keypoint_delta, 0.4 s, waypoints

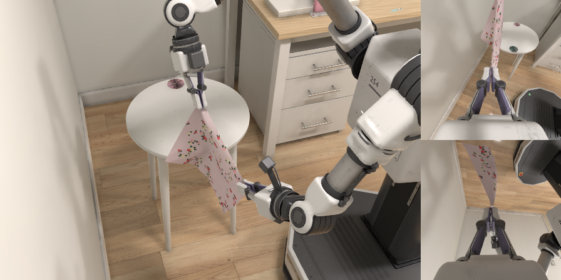R -25 676 833, 21 91 -37, 87 0 50, 1. L 81 788 658, -53 46 71, 80 0 60, 2. Camera 1662, 0 70 72, 100 0 0

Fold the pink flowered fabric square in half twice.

R489536523514472457522472460 L482432492541556477531556476
